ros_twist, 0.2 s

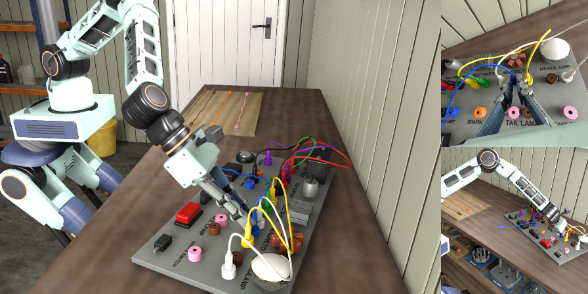R 598 -460 56, 67 -9 -74, -17 -99 -3, 10. Base. Camera 600 -1014 446, -8 91 -40, 100 9 0

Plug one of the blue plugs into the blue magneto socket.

twist: {linear: {x: 0.001, y: -0.002, z: 0.000}, angular: {x: 0.00, y: 0.00, z: 0.00}}
gripper: {position: 0.000}
cmd_vel: {linear: {x: 0.000, y: 0.000}, angular: {z: 0.00}}
